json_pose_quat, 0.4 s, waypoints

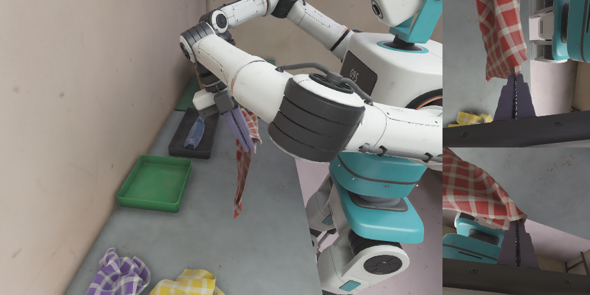R 387 -96 274, -47 0 -88, 17 -98 -9, 3. L 386 117 274, -46 0 -89, -89 -8 46, 3. Base. Camera 409 623 624, 7 -81 -58, -99 -11 4
{"right": {"position": [0.387, -0.096, 0.274], "rotation": [0.022, -0.966, -0.096, 0.239], "gripper": 0.003}, "left": {"position": [0.386, 0.117, 0.274], "rotation": [0.160, 0.715, -0.658, -0.173], "gripper": 0.003}, "base": [0.000, 0.000, 0.000]}

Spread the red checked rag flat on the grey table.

{"right": {"position": [0.360, -0.097, 0.266], "rotation": [0.033, -0.935, -0.094, 0.342], "gripper": 0.005}, "left": {"position": [0.359, 0.117, 0.266], "rotation": [0.232, 0.692, -0.636, -0.250], "gripper": 0.006}}
